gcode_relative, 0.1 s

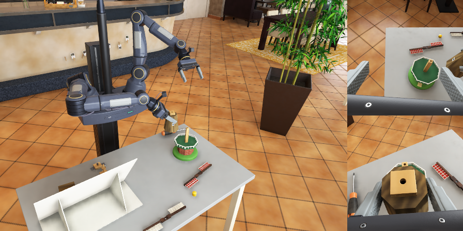R 505 165 267, 25 73 -64, 95 -32 0, 64. L 394 379 422, 77 -5 -64, -7 -100 0, 110. Base. Camera 1480 -535 1018, -69 50 -52, 56 83 5

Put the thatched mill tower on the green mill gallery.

T1 G91 G1 X5.9 Y17.5 Z0.4 A0.0 B0.0 C0.0 S54.0
T2 G91 G1 X0.1 Y0.4 Z-0.2
